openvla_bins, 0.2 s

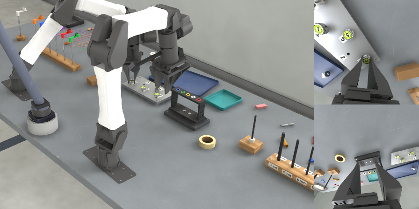R 15 -53 1513, 10 80 60, -64 -41 65, 42. L -101 -94 1832, -1 86 51, -100 -2 1, 19. Camera 885, 3 -86 -51

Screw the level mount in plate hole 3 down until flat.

128 128 128 128 128 128 143 128 128 128 127 196 168 50
